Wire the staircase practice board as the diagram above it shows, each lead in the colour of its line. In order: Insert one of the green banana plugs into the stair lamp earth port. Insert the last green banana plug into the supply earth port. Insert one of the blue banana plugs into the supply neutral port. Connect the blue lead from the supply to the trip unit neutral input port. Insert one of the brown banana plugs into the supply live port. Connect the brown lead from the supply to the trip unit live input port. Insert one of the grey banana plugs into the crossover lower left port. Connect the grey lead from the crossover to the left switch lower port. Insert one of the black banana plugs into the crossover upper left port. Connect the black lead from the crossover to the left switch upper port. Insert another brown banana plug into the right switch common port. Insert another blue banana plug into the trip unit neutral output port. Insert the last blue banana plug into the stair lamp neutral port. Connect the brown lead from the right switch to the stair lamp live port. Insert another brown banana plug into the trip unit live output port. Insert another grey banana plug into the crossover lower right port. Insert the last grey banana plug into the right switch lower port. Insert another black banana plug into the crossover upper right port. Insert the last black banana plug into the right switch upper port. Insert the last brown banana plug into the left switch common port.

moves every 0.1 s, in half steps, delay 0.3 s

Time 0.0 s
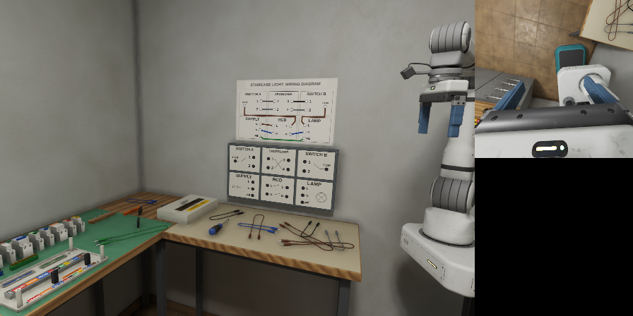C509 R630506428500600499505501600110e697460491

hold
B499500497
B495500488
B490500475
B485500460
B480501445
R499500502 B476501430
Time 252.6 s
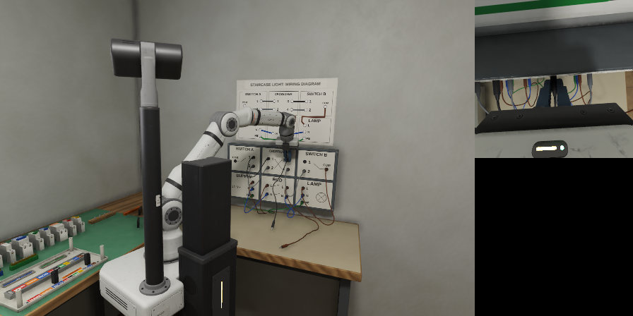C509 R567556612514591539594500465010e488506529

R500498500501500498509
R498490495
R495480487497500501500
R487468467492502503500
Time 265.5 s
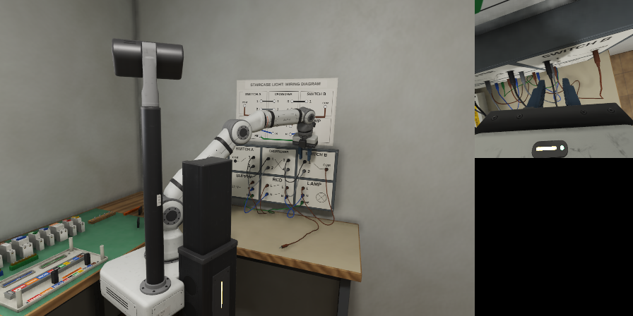C509 R585550594512593536583511445031e500514526

R487482423489574533500
R486496425487574529500
R483512428483576527500
R478532433480576524500
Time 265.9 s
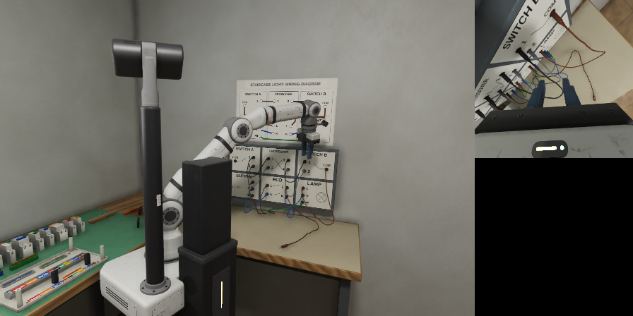C509 R583545577504596526538523411031e501512521

R473550435479576521500
R470562437476576518500
R470568437475576517500
R470570440474576514500
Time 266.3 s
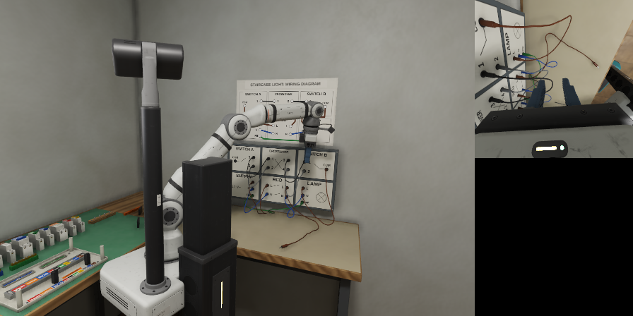C509 R579549562496599513480512403031e499508516

R470572442473576510500
R467574447472576507500
R466580454473576505500
R468584459473576501500
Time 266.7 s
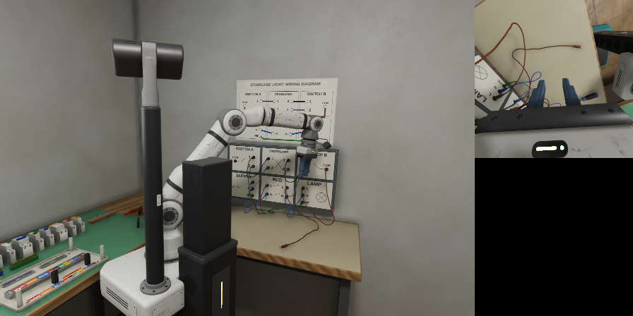C509 R572564548488599499429491430031e494504512

R467586463474576499500
R466588464475576497500
R468590465473576496500
R468588465472576494500
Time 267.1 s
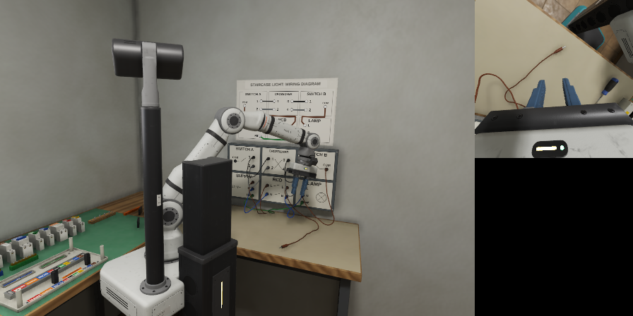C509 R565583538481597488404479483031e493502510

R468588465470574493500
R469586468473568492500
R473584472475558493500
R481572480481542493500
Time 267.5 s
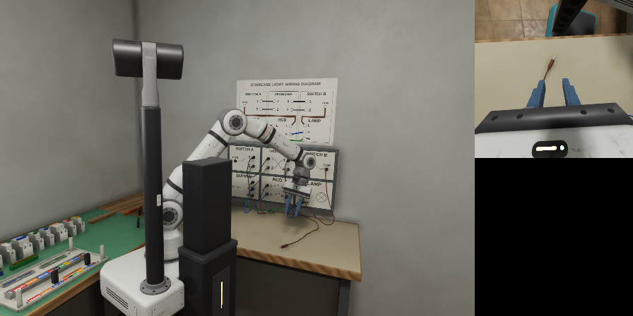C509 R558602530475595481411485543031e495503510

R490560489489526495500
R494540495495512497500
R496522498
R500510500
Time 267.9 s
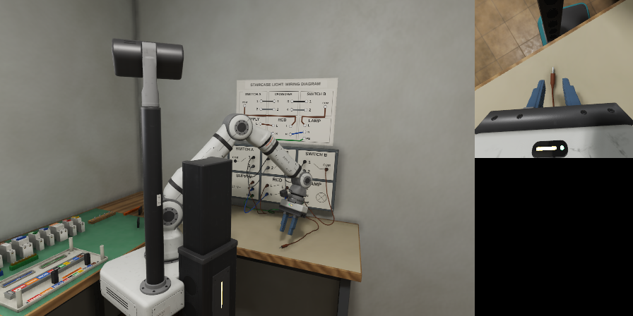C509 R553620525472593476433499575031e500508512

hold
hold
hold
hold
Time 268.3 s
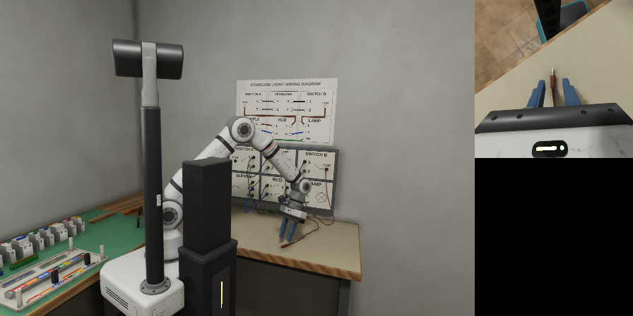C509 R553625524471593475436500577031e503510513

hold
R500504500
R502510501
R503520499
R503526499
R501526498
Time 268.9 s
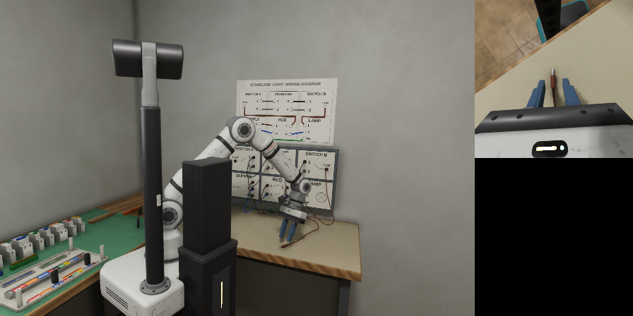C509 R553625524471593476436500577031e503510513

R500522500
R500518500
R500512500
R500506500
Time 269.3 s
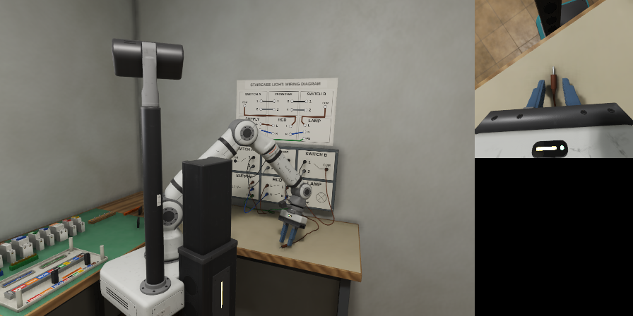C509 R553630524471593475436500577031e505513513

hold
R500502500500500500469
hold
hold
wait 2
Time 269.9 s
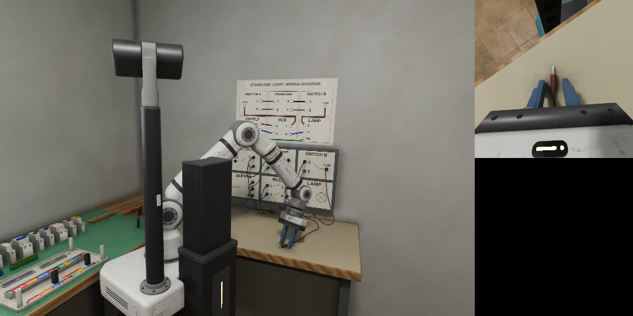C509 R553632524471593476436500577032e507514514

hold
hold
hold
hold
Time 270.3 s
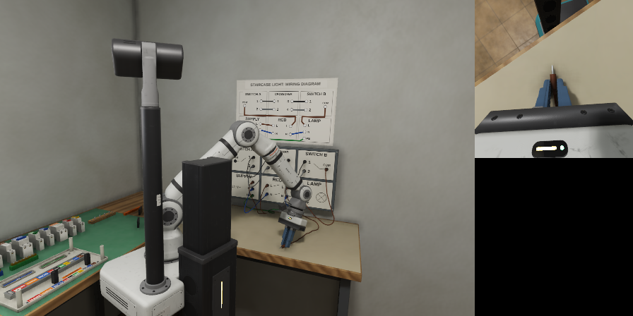C509 R553632524471593476436500577011e507514514

hold
R498494499
R498484499
R494466504504494500500
R486454507508484502500
R472448513515468505500
R459446523522452506500
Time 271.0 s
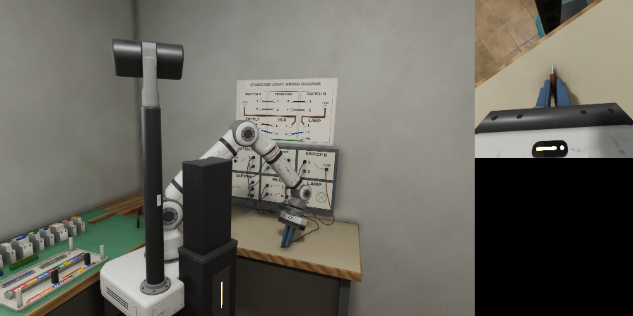C509 R553631524471593476436500577010e506513513

R446448530528438506500
R436450534531428505500
R433452535531424504500
R434452538530422501500
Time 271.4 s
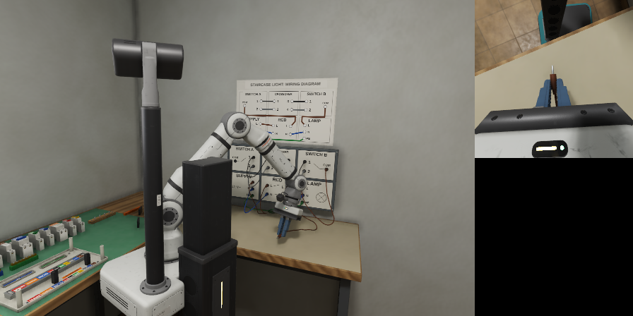C509 R548620527474595480420491559010e496505511

R437454541529422500500
R439452547527422499500
R443452555526420497500
R446452563525420494500
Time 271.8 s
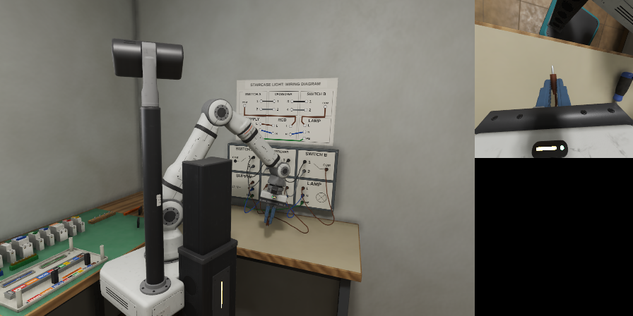C509 R533609534482598489402482503010e479494508

R449452571524420491500
R451452577522420490500
R452452579519418487500
R454452580518420484500
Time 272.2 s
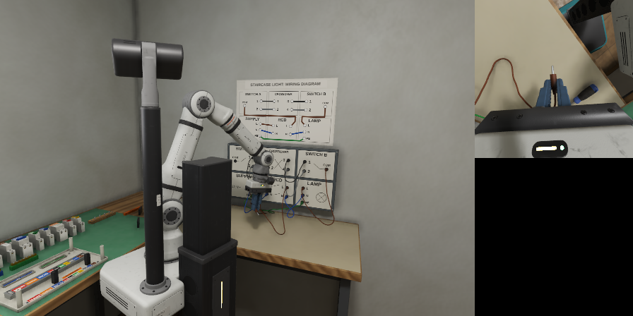C509 R521599546489599499418490444010e463488504

R457452584517420483500
R460452592515420483500
R464452602514422480500
R466452607513422477500
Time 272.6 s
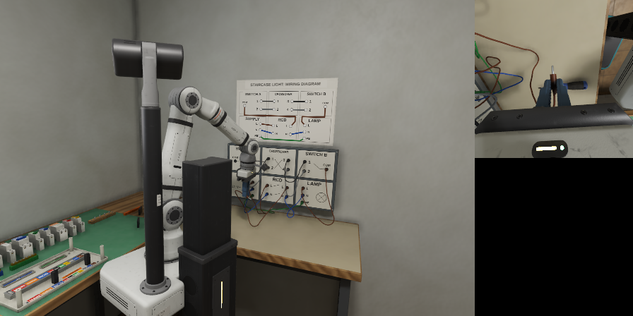C509 R510588563496599509466508406010e452485501

R469452614511422476500
R471452619510424474500
R471452619508424473500
R472454617507426470500
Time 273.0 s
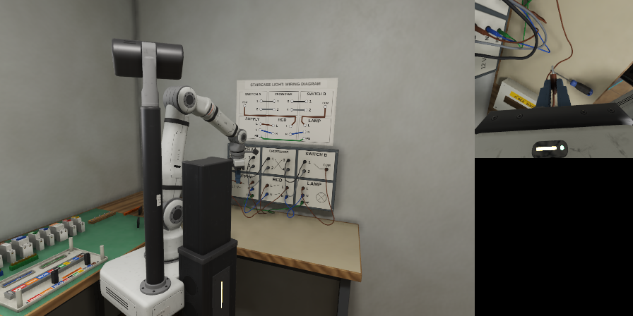C509 R501578585504598519527518405010e449485503

R479460612506436472500
R486470602505448476500
R495484582503464484500
R503494561502478490500
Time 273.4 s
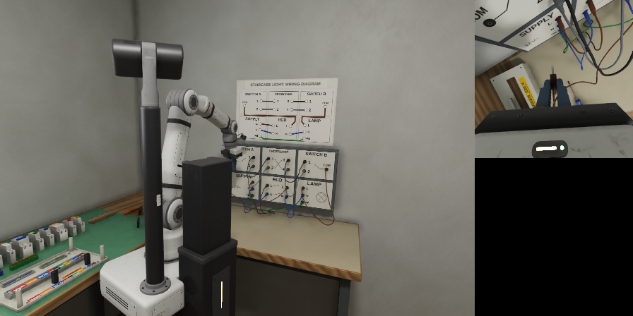C509 R494567611510595529577511437010e450487512

R506500538
R508502521501498498500
hold
R502500501
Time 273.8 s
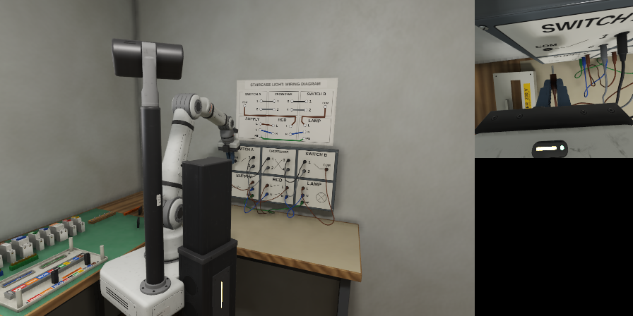C509 R492563629513593534593500463010e452490523

hold
hold
hold
hold
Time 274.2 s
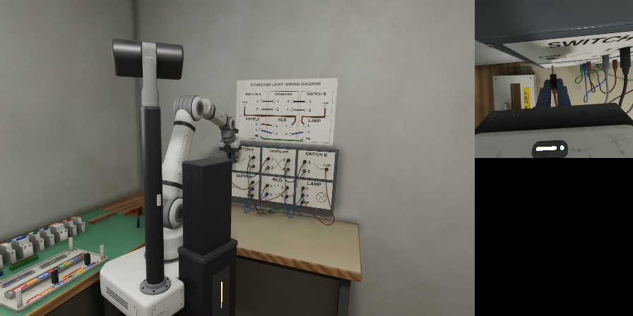C509 R493563632514593535593500464010e453491526

R500500504
R502502510
R505502513
R506502516
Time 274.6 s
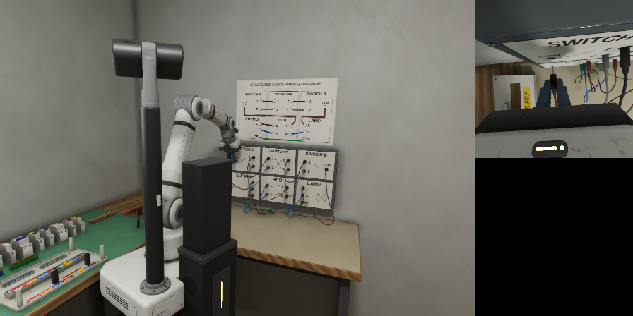C509 R493563632514593535593500463010e453491526

R505500518
R505500518502498501500
R508500517
R509500518
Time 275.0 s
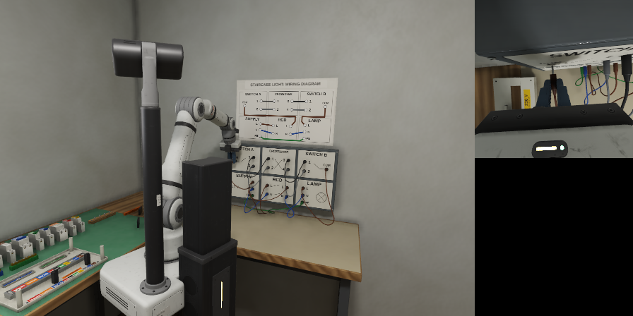C509 R494564635514593535593500463010e454493528

R510500522
R510500522501502498500
R511500525
R510500522
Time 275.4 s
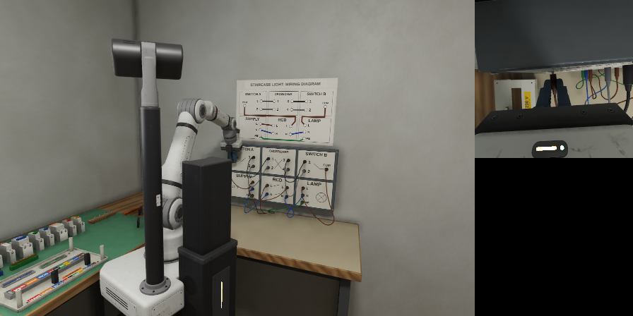C509 R495564638513593535593501464010e455494531

hold
hold
hold
hold
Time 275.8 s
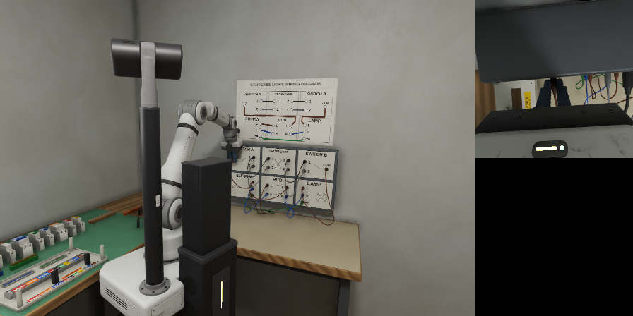C509 R495564639513594533593500464010e456496534

hold
hold
hold
hold
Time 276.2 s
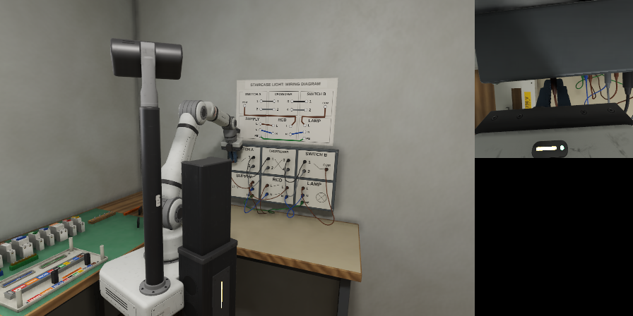C509 R495564639513594532593500464010e456496534

hold
R505500509
R502500501508500497513
R501500498505500498500
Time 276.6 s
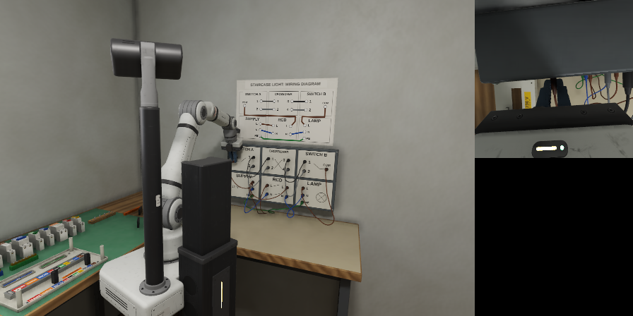C509 R495564639513594532593500464010e456496534

hold
hold
hold
hold
